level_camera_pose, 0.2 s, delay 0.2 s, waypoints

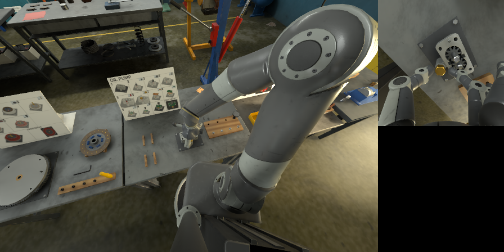R 11 713 318, 0 100 0, 33 0 95, 35, tips 0 -30 176, 30 124 157, 0 28 178, -30 122 160. Base. Head 8 60. Camera 792, 0 87 50, 100 0 0
R503678330500600500533500595035t500500500i500500500m500500500r500500500 B500500500 E500500

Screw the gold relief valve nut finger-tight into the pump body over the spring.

R503678329500600500493500600021t500507500m500491500r500503497
